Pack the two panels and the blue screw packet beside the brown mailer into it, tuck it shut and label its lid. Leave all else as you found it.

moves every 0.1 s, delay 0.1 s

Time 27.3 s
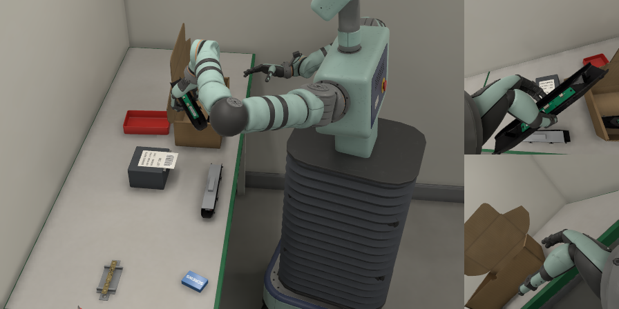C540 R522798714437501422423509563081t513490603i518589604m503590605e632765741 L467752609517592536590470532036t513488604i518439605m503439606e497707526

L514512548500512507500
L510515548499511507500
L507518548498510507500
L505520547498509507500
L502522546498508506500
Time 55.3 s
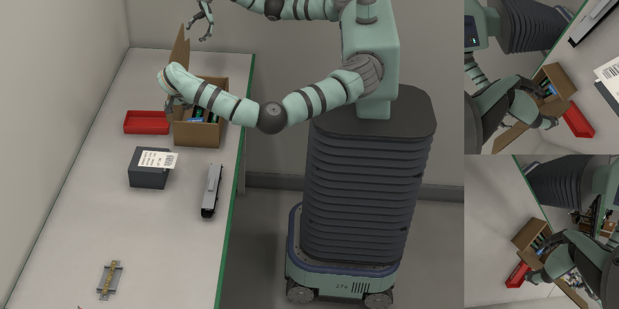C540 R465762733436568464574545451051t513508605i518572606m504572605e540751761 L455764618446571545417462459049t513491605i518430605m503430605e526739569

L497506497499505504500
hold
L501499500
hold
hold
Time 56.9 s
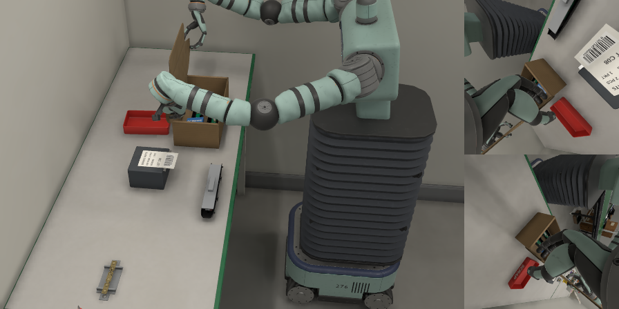C540 R459770729436568465575545451029t513518605i518560606m504559605e537751754 L448774622445568549417455467026t513482605i518443606m503442605e522743579

R505499499t499504500i500494500m500495500 L505499500t500495500i500506500m500505500
R506499499t499505500i500494500m500495500 L506499501t500495500i500506500m500505500
R508499499t500505500i500494500m500495500 L506499500t500495500i500506500m500505500
R508499499t500505500i500493500m500495500 L507499500t500495500i500506500m500505500
R509500499t500503500i500493500m500494500 L509500501t500495500i500506500m500505500
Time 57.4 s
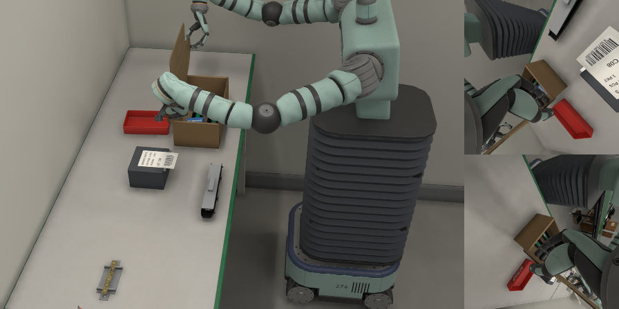C540 R461771729436568465575545451015t513524605i518551606m504552606e538754755 L450775622445568548417455467011t513475605i518452606m503450605e523744577

R510501498t500499500i500493500m500494500 L509500501t499500500m500505500
R510500498i500494500m500494500 L510501501i500501499m500505500
R511501498t500502499i500497499m500498499 L511501501t500491498i499506498m500501499
R512501498t501511497i499494497m500499498 L511501501t501483494i499509496m501501498
R512501498t501517495i499493496m500498497 L511501501t502477492i499510495m501503497
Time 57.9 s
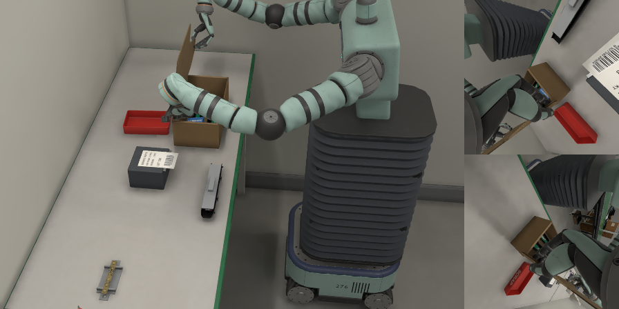C540 R466772727436568465575545451006t513524605i518542605m504544605e541758758 L454775622445568548417455467004t513474605i518458605m503455605e526746572

R508500498t501519494i499491496m500496498 Lt502481493i499510495
R503499499i500491496 L503499501t501489497i499506497m500501500
Lt501488496i499508496
Ri499491495 Lt501487495i499511495m500502499
R502499499499501500500 L501499501500499500500t501485495i499512495
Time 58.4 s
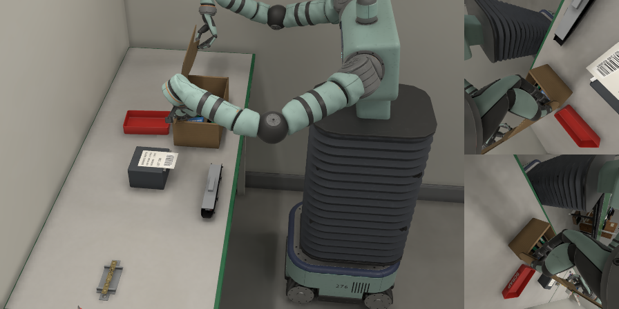C540 R468772727436568464575545451000t514529604i520540605m504543604e543760760 L457776622445568549417455468000t513469604i517457605m504456604e527747570

R504499498498504500500 L504499502501496499500
R507500496498507499500 L508499502502493499500m500503499
R509500495497510499500 L510500503502491498500
R510501495496511498500e508515500 L510500504503490497500
R511501494495512498500m500497498 L511500505504489497500t501487495i502511495m500502499
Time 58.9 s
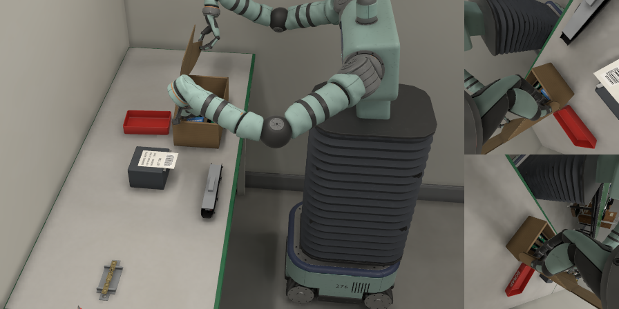C540 R471773725434568469569541441000t514529604i519541605m504542603e546763762 L459777623442569544419459457000t513469604i515458605m504457604e530748567

R511501493495514498500 L511500506505487497500t501485495i502512495
R511501491494516497500 L513501507505485496500t501491497i501508497m500500499e511504488
R511501489493517496500 L514501508506483495500t500489496i498507497
R510500488493518496500 L514501510507482495500t500487495m500501500
R509500487492518496500 L513501511507481495500t500489496m500501500
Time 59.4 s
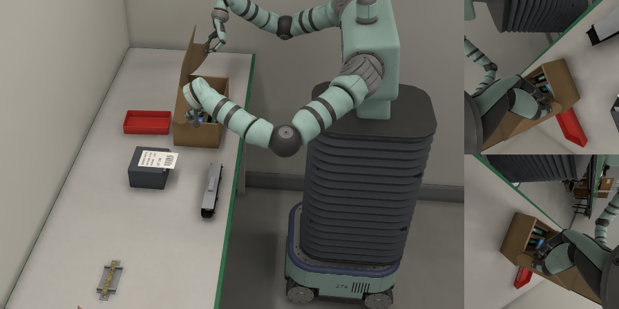C540 R477774721430569482551529419000t513530604i519541604m503542603e552772763 L466778626436570533433470432000t513469604i518458605m504457603e536751560

R508501486492518497500e509518491 L511501513507482495500
R507500486492517498500 L510501514507483496500t501488496i499509496m500502499
R506500486492517498500 L509501514507483497500t501486495i499510496
R505500485492517498500 L508501515507483497500m500502499
R504500485493516499500 L508501515507484497500
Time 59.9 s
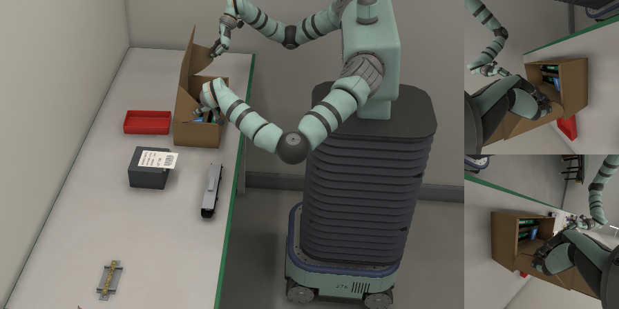C540 R480774714430571495521514403000t513530603i519541604m503542603e557780759 L471778633433571519459485410000t513469604i519458605m504457603e541753555

R503500485494515500500 L507501514506485498500
R502500484494514501500t500513496m501496498e505515481 L506502515506485500500
R501500485494514502500 L505502515506486501500
R501500487495512503500 L504502513505488501500
R502501489496509504500 L504502512504490502500
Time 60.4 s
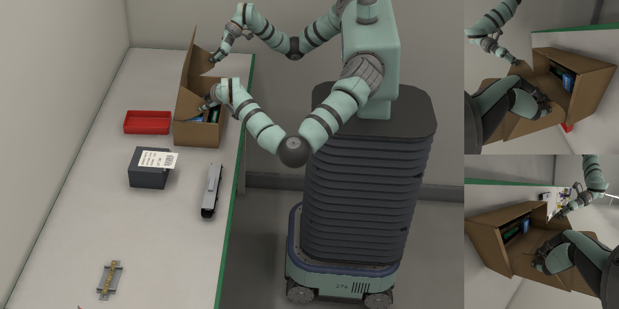C540 R481775706430571507492502400000t513530604i519541605m504542603e560788751 L474779640430571509485498401000t513469604i520459605m504457603e542757556

R505504493498506506500 L505505509503494506500
R508507496500503508500 L506508504502498509500
R509511497501500512500 L507512501501499512500
R509514498502500515500 L507515500501500515500i496511495
R509515500502500515500 L506516498501501516500
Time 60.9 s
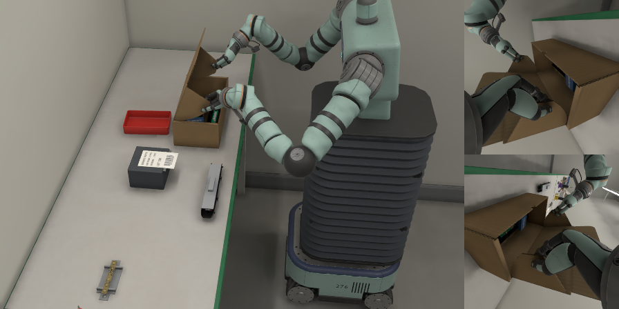C540 R484779703420558511485498401000t513530604i519541605m504541603e570796745 L476783643419559507493502400000t513469604i520458605m504458603e547767557

R508516502502499515500e535516495 L505516497500501516500
R507516503503498514500e534512498 L504515496499501515500
R506514504503498513500e528508502 L503513496500501513500
R505512503502498510500 L502511497500501510500t503492497i503508496m500501499
R503509502501499507500 L502508498499501507500t503491497i503509496
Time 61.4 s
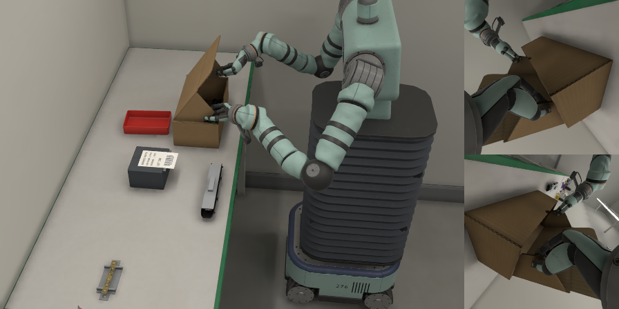C540 R487787704407535511488499401000t513530604i519541605m504541603e588804744 L478791641407535509491501400000t511468604i514458605m504457603e560780557

R502505502501499505500 L501505498499501505500
R502503502501499503500 L501503499500501503500t502489496
R501501501 Lt502487495i498510496m500502499
Lt503486495
L500500500i498511495
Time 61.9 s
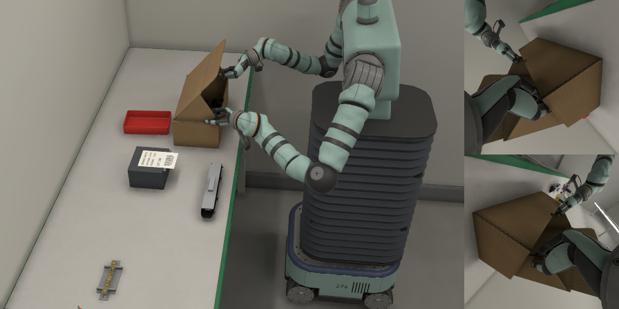C540 R487789705405528510489499401000t513530604i519541605m504542603e592805746 L478793640405528510489500401000t512469604i519458605m503457603e563782557

Li498511495
Rt501510497i498493497 Lt504483493i497513494m500504498
R501499500t500503499i499498499m500499499 Lt505474487i495517490m501506496
R502499500t500499500i500501500m500501500 Li497519489
Rt500499500i501501500m500501500 Lt506473487i499521489m501508497
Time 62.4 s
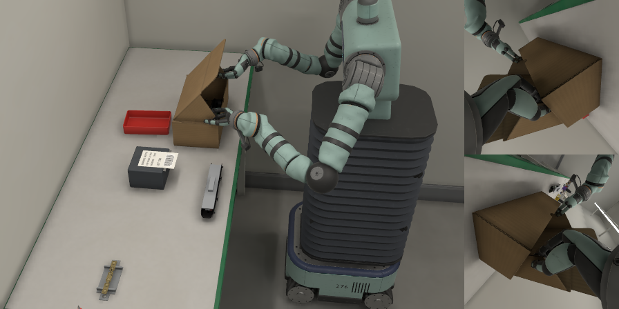C540 R488789705405528510489499401000t513530604i518542605m504542603e592805746 L478793640405528510489500401000t512468603i517458605m504458602e563782557

R502498500t500499500i501502500m500502500 Lt506473486
R503498500t500498500i501503500m500503500 Lm499507496
R504498500t500495500i500508500m500508501
R509496500t501488500i500515501m500514502
R515493500t501483500i500519501m500518502
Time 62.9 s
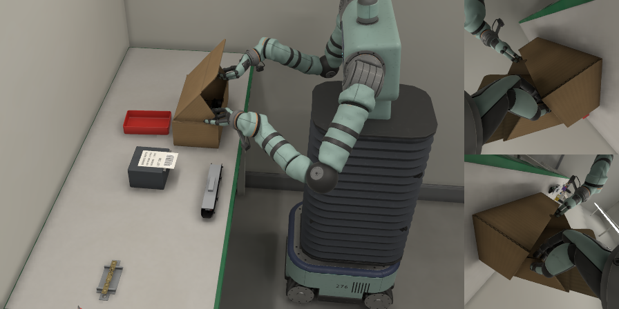C540 R489789705405529510489499401011t512524604i519547605m504548604e593805746 L478793640405528511489500401000t512468603i517459605m503458603e563782557

R525490499t500484500i499519500m499517501
R531487501499500500500t500491500m499513500e521503499
R520484508494501495500t500498500e509501501
R503483517487502490500
R487478526483502487500i499501500
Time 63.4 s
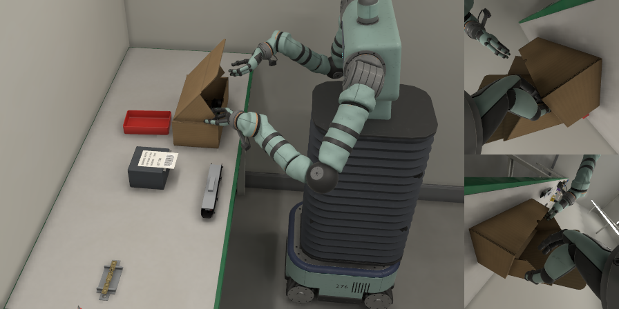C540 R500783707407534509488493401048t513509604i518569605m503569605e601806746 L478793640405528511489500401000t512468603i517459605m503458603e563782557

R478472531481502484500
R477467526481504483500
R480465517483506482500
R483466506484508482500e455477509
R485468497485511482500e457477502
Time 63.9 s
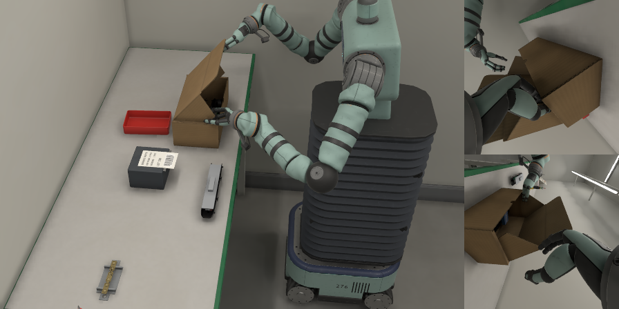C540 R490768719423563499474466410048t513509604i518569605m503570605e580796758 L478793641405528510489500401000t512468603i517459605m503458603e563782557

R487470490486513482500e458476498
R488471484487514482500e460474494
R489473477487515483500e461475487
R490475472487516485500
R490478466487518486500 L501500500
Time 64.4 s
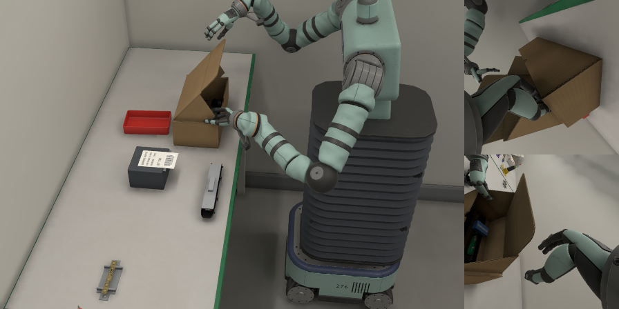C540 R483754710447585497440460431048t513509604i518569605m503570605e558783756 L478793640405528510489500401000t512468603i517459605m503458603e563782557

R490480461487519487500
R489484456487520490500e473483458
R489487452487521492500e478487451
R490491449487521495500e483486458
R490495449486521497500e486482471
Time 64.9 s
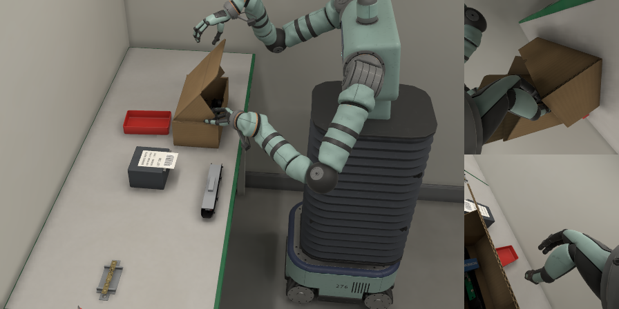C540 R477745686464593491412463469048t513509604i518569605m503570605e541772737 L478793640405528510489500401000t512468603i517459605m503458603e564782557

R492500455485520499500e489483481
R495505464485518500500e493488486
R503509478488513500500e498496494
R510511491492508499500e502502502
R515514497495504497500e502504507
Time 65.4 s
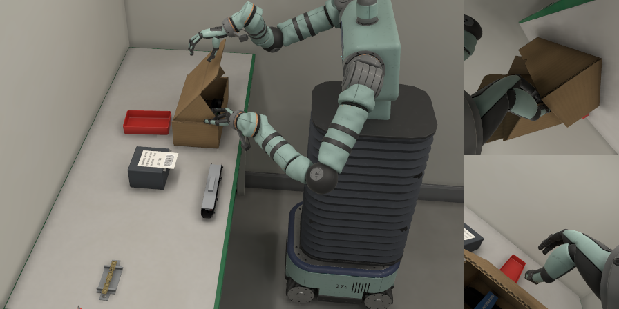C540 R474748666462591482408462507048t513509604i518569605m503570605e536764726 L478793640405528511489500401000t512468603i517459605m503458603e563782557

R516517499498501494500e502503509
R512520500499500490500e500501509
R508521500499499488500t499498500e499498507
R504524501499499487500t499495500e501501504 Lt507480491i499517491m501505497
R501526501499500487500t498491500 Lt508482492i499516492m501504498
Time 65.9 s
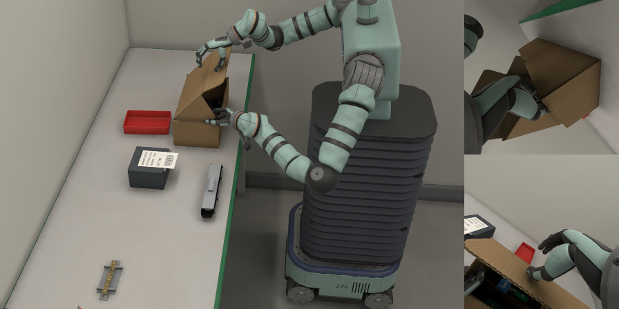C540 R481758666476595479403477510040t514517604i518569605m503570605e536765729 L479793640405529510489500401000t511468603i517458605m503458603e564782557

R497527501499500492500t497489501
R494525501500500499500t497488501 Lt507480492i499517492m501505498
R495522502501500505500t497488501 Lt508477489i498519490m500507496
R495519502501499509500t497492500e509515509 Lt508475488i498521489m500508496
R494516502501499510500t497497500 Lt508473486i498522488
